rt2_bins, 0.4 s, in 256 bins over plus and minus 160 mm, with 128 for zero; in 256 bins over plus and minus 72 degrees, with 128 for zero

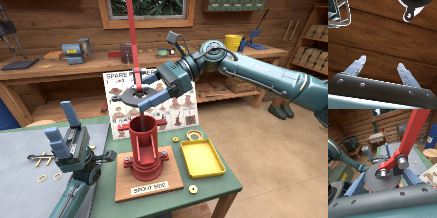R 455 -24 318, -11 92 -39, 99 11 -2, 92. L 419 154 301, 0 -1 100, 100 5 0, 90. Base. Head -11 34. Camera 117 -18 506, 81 -16 -57, -20 -98 0

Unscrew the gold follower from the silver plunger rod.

0 126 128 191 127 127 128 63 128 128 128 128 128 128 46 128 128 128 128 128
